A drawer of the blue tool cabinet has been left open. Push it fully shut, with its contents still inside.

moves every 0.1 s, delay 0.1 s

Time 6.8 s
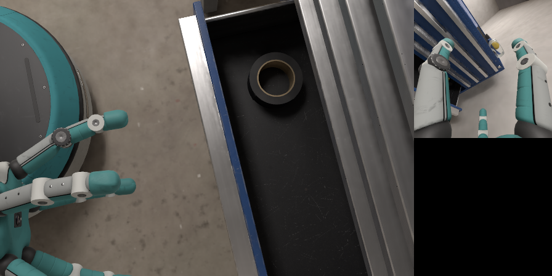C583 R479609246600507503503501400158t500410647i585472647m553573647r447573647l415472647e384515280

hold
R500506501500500502500
R500517503499500507500
R500528504498501511500
R501537505498501514500
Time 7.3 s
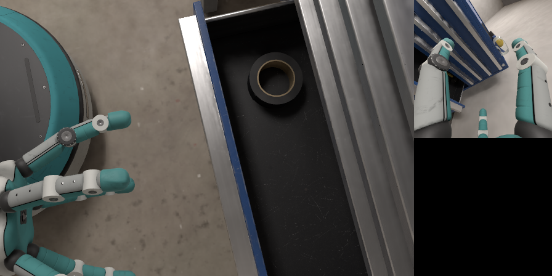C583 R479614247599514503503500400158t500410647i585472647m553573647r447573647l415472647e385515280

R501544506498500516500
R501548506497498516500
R501550506496498516500
R501550506496497516500
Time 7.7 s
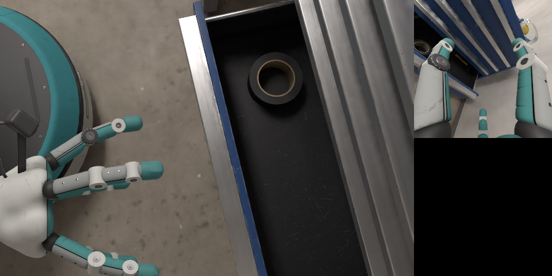C583 R479635249593536503504497400158t500410647i586472647m553573647r447573647l415472647e391519277

R501550506496496516500
R500550506495496515500
R501550505495495513500
R501550505496494512500
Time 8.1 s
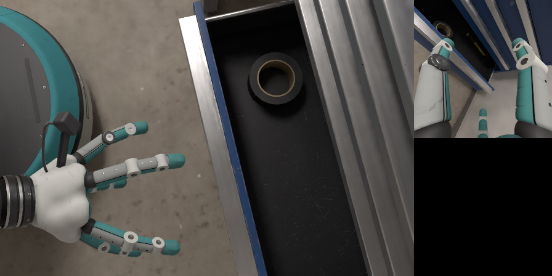C583 R480658251582557505511492401158t500410647i586472647m553573647r447573647l415472647e401526272

R501551505496494511500
R501550505495494510500
R502550505495493509500
R502550504495493508500
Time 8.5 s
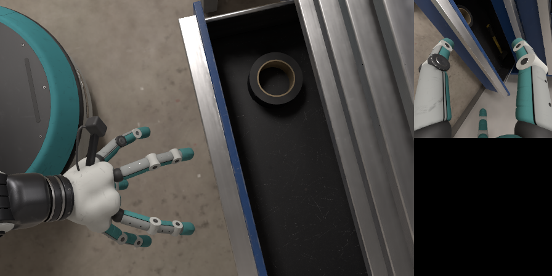C583 R481682254572569508522489403158t500410647i586472647m553573647r447573647l415472647e413538266

R502551504495492507500
R501551504495492505500
R501548504495492504500
R502543504495493503500
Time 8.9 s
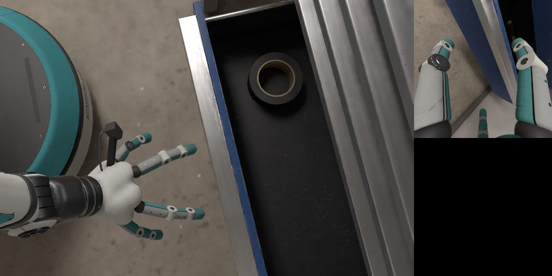C583 R481705255563576512535485408158t500410647i586472647m553573647r447573647l415472647e423555262

R502535504496494502500
R500527503497495501500
R500515502
R500505501
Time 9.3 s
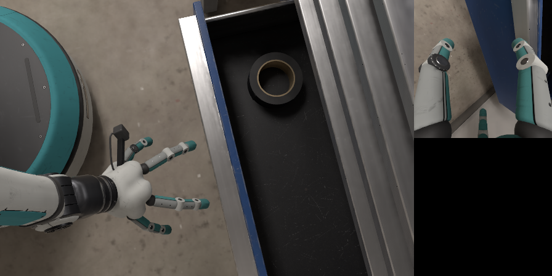C583 R482720257560579513544481412158t500410647i586472647m553573647r447573647l415472647e428570260

R499500500500500500500
hold
hold
R504500501
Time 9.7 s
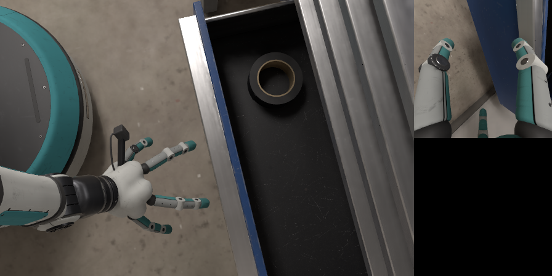C583 R482721257560579513544481412158t500410647i586472647m553573647r447573647l415472647e429571260

R512502503500500499500
R518502505
R523501506500499499500
R528500507500500498500
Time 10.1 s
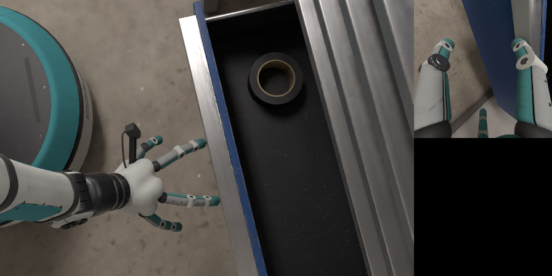C583 R488722258561578513544481412158t500410647i584471647m551573647r447573647l415472647e431573261

R537500509500500498500
R541500510501500498500i502501499m503501499
R541500511501500498500
R540500510500500498500i503502499m503501499
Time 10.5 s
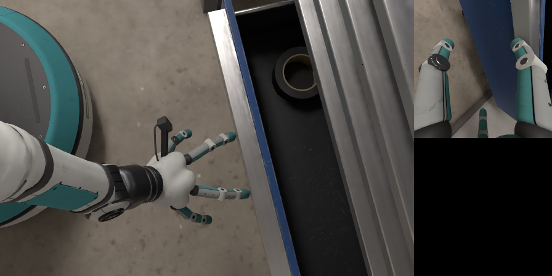C583 R504722261563576514543480412158t500410647i584472647m551573647r447573647l415472647e435577267

R540499510500500498500
R540499510500500498500m504500499
R539499510500500498500
R536499509500500498500i503501499
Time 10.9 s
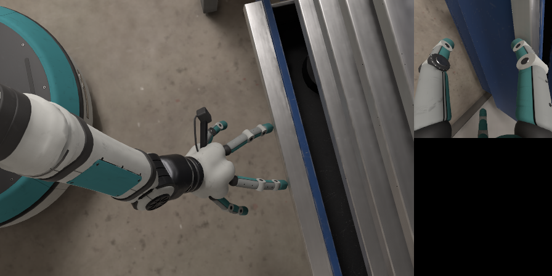C583 R521723265566574514543479412158t500410647i585472647m552573647r447573647l415472647e439583273

R532499508500500498500i504501499
R526499507m504501499
R520498505500500499500
R514499504500500499500
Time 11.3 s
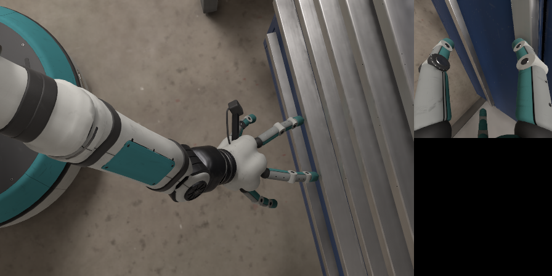C583 R534723268567573515542479412158t500410647i587473646m554573646r447573647l415472647e442590278

R509499503i499500500m499500500
R506499502500500499500i498500501m498500501
Rm499500500
hold
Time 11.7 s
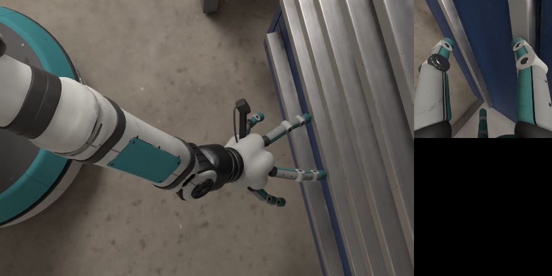C583 R537722269569571515541478412158t500410647i585471647m552572647r447573647l415472647e442592278

hold
R501500501m502502499
R489499499
R475498495499500504500i502503499
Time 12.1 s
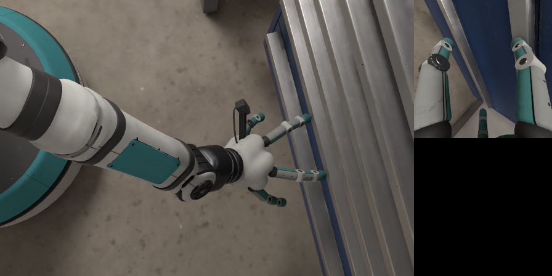C583 R537722269570570515542478412158t500410647i585471647m552572647r447573647l415472647e442593278

R459494491499500505500i501501500
R452490488499500504500i500499500
R456489490500500503500i500499500m500499500
R467491493500500503500
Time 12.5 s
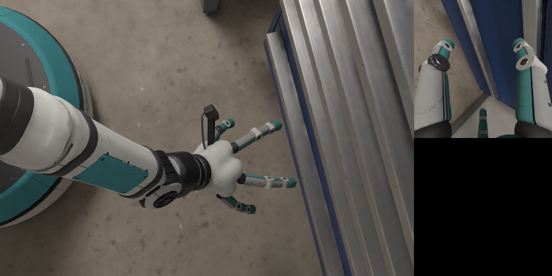C583 R520720265566574514543479412158t500410647i586473647m553573646r447573647l415472647e440582274

R482495496
hold
R499499500
hold
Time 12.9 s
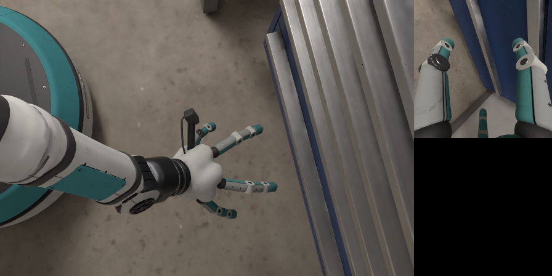C583 R513718263564575514543480412158t500410647i586472647m553572647r447573647l415472647e438577271

hold
hold
R499498501
hold
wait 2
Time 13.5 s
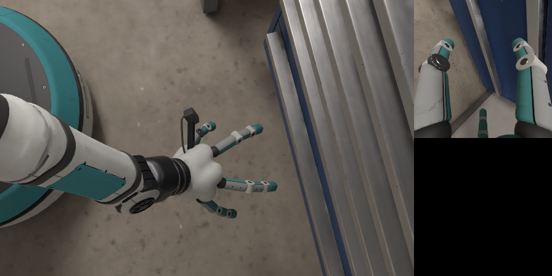C583 R513718264564575514543480412158t500410647i586472647m553572647r447573647l415472647e438577272

hold
hold
hold
hold
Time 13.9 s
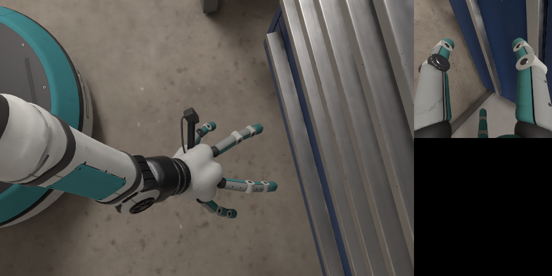C583 R513718264564575514543480412158t500410647i586472647m553572647r447573647l415472647e438577272

hold
hold
hold
hold
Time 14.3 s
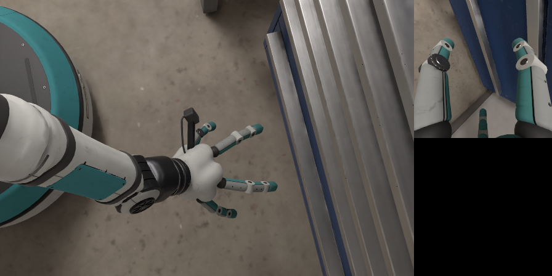C583 R513718264564575514543480412158t500410647i586472647m553572647r447573647l415472647e438577272

done
